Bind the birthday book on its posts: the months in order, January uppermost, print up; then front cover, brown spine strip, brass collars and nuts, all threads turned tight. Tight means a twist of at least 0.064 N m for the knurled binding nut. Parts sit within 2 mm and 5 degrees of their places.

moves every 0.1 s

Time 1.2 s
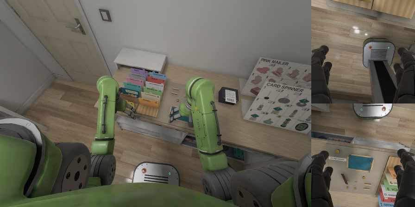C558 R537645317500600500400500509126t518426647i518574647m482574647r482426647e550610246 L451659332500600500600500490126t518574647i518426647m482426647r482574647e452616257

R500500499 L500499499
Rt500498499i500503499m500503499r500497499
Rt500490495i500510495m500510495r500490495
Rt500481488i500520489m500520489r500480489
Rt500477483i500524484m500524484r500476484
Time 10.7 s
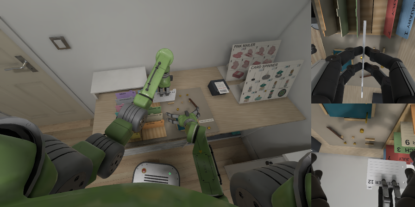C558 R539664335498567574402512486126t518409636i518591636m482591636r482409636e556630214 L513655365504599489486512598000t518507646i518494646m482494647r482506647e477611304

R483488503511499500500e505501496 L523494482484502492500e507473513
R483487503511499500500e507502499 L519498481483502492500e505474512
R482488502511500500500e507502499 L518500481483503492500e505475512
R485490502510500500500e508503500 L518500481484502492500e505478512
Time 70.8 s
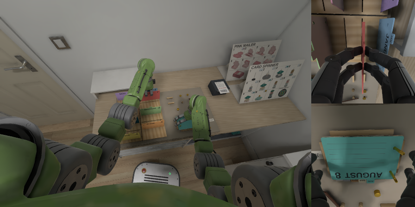C558 R557700338500600499401500484126t518410636i518590636m482590636r482410636e552634261 L488675381500600500484500599000t518506646i518494646m482494645r482506645e467613306

R498457496507500500500 L533460501
R495462493512499500500 L538461501
R493470492516499500500 L538463498498500499500
R492477491519499500500 L537470488493501497500
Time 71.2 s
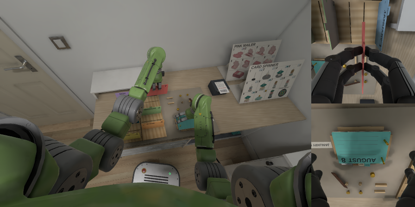C558 R555686336500599514402503483126t518409636i518590636m482590635r482409636e551633251 L502659382500600499484501599000t518506646i518494646m482494645r482506645e474603310

R492479491520499501500 L535479477488502494500
R490480492519499501500 L529489469485502493500
R488480493519499500500 L524495466484502492500
R486479495520499500500 L521499465483502492500
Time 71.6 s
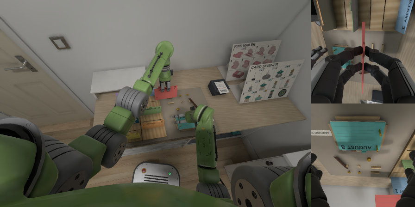C558 R551677335500591540402507483126t518409636i518590636m482590635r482409636e550634233 L515653371508598481487520597000t518506646i518494646m482494645r482506645e478595312

R484480496520499501500 L520500465482502492500
R481479499519499501500e502498479 L520500465483502492500e505495504
R479479500519499501500e510495471 L519501467484503493500e505501502
R476479502520499500500e514496474 L514501474488502494500
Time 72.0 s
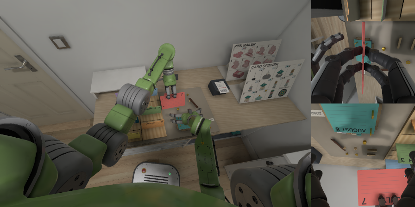C558 R544667335498578563402511484126t518409636i518590636m482590635r482409635e552633220 L524653357517590459494543590000t518506646i518494646m482494645r482506645e480592313

R473479503520499500500 L509499483492501496500
R471479505520499501500 L504500490495500498500
R472479506519499501500
R477484505515499501500e511500499 Le500504501
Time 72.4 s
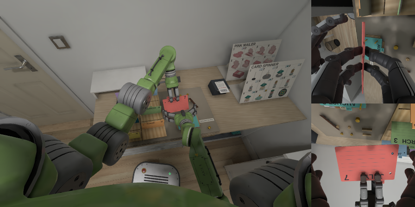C558 R533658338497558582402514487126t518409636i518590636m482590635r482409635e560632214 L527652352520585452496550586000t518506646i518494646m482494645r482506645e481591313

R484489503510499500500
R492495500
hold
hold
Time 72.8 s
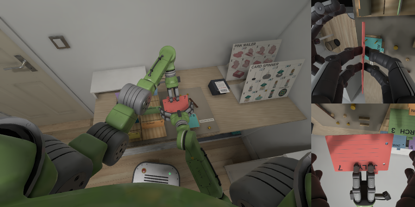C558 R529655338497550586402515487126t518409636i518590636m482590635r482409635e563632215 L527652352520585452496550586000t518506646i518494646m482494645r482506645e481592313

hold
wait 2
R498500499 L498499499
hold
hold
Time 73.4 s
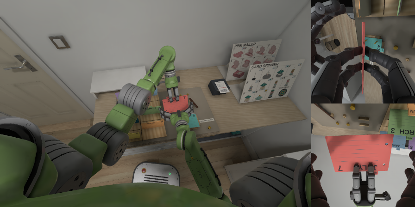C558 R529655338496550586402515487126t518409636i518590636m482590635r482409635e563632215 L527652352520585452496550586000t518506646i518494646m482494645r482506645e481592313

hold
R500502504e496494503
R501505511e492496508
R502510520499499500500e486502515 Lt500478486m500529482r500471482
R502515525498499499500e484509520
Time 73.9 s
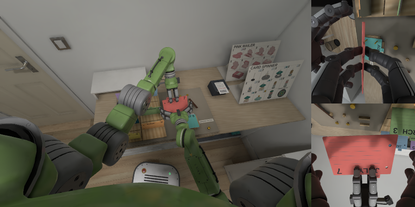C558 R529660343496551586402515487126t518409636i518590636m482590635r482409635e560633218 L526654352520585451496550586000t518506646i518494646m482494645r482506645e481594313

R502511523e487508520
R501507515499500500500e492505514
R500503506e496502507
R500500501e498501503
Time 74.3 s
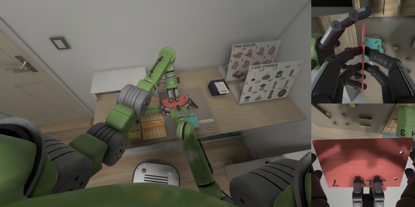C558 R530663350496552585402515486126t518409636i518590636m482590635r482409635e556635223 L527654352520585452496550586000t518505646i518493646m482494645r482506645e481593312

hold
Rt500504503i500498502m500499502r500502502
Rt500509507i500492506m500493506r500508506
R499500500t500512508i500488508m500488508r500512508
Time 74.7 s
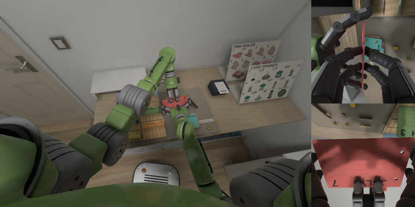C558 R530663350496552585402515486126t518413639i518588638m482589637r482412638e556635224 L527654352520585452496550586000t518505646i518493646m482494645r482506645e481593313

Rt500504502i500495503m500494503r500505503
Rt500509503i500484506m500485506r500514505
Rt500519506i500469509m500471509r500528509
Rt500525508i500461510m500462510r500537510
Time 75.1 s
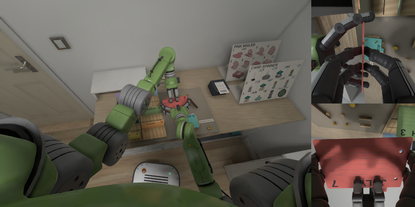C558 R530663350496552585402515486126t518419642i518582641m482582641r482418641e556635223 L527654352520585452496550586000t518505646i518494646m482494646r482506645e481593313

hold
Rm500465509r500536509
Rt500523507
Lt500483491i500525486m500523488r500478488
Lt500494497i500509496m500508496r500492496
Lt500501500i500499500m500499500r500501500
Lt500501500i500499500m500499500r500501500
Lt500501500i500499500m500499500r500501500
Lt500501500i500498500m500498500r500501500
Lt500505500i500494500m500494500r500505500
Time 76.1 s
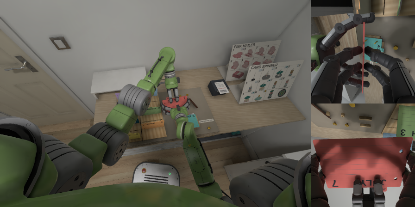C558 R530663350496552585402515486126t518420642i518581641m482581641r482419641e556635223 L527654352520585452496550586002t518509647i518491647m482491646r482509646e481593313

Lt500508500i500493500m500493500r500508500
Lr500506500
Lt500503500
hold
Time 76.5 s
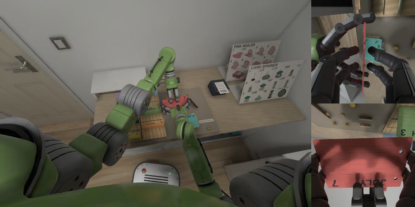C558 R530663350496552585402515486126t518420642i518581641m482581641r482419641e556635224 L527654352520585452496550586016t518516647i518484647m482484646r482516646e481593313

hold
R499500498 L499498500
R500502497 L497492504
R501505496 L494483508501500500500
R502509494 L485474510504500501500e494489502
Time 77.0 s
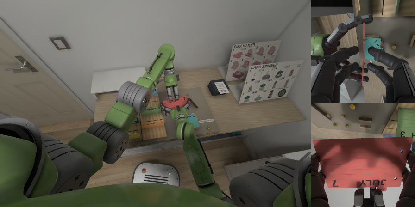C558 R530665349496552585402515486126t518420642i518581641m482581641r482419641e556635223 L525650354520586452496549587016t518516647i518484647m482484646r482516646e481591314

R503512492498500499500e501500497 L475471509507500503500e489492493
R508513491493500499500e500501498 L464481498512499505500e482503476
R512512492487501500500e493501506 L457493487516498507500e477513459
R515512493483501500500 L454500479517497508500
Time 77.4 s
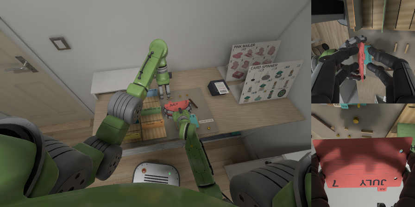C558 R534672346496562578402513485126t518420642i518581641m482581641r482419641e556636222 L510645354514594470491532594016t518516647i518484647m482484646r482516646e473593304

R515512494481501500500e493501510 L456504477517497509500e477520448
R515512495481501499500 L466517473516498508500
R516512496480502499500 L478531469514499507500
R516512496480502499500 L489542466510499506500
